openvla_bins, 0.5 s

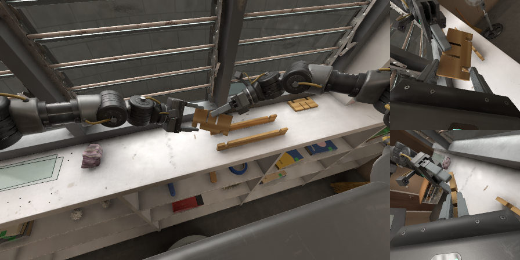R 72 -61 600, -87 42 27, 21 -18 96, 11. L 9 -43 604, 85 7 52, -21 95 23, 74. Base. Camera 613, 0 -63 -78

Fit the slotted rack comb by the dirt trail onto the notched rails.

128 128 128 128 128 128 0 127 128 127 128 127 128 221 128 128 128
